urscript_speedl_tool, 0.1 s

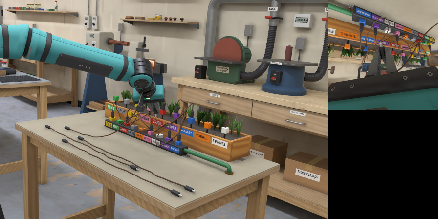R -16 313 1409, 25 68 69, -97 18 17, 13. Camera 505, 1 22 98, 100 -6 0

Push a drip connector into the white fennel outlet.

speedl(in_tool([-0.018, 0.051, 0.175, 0.17, -0.52, 0.44]), a=5)
rq_move(255)
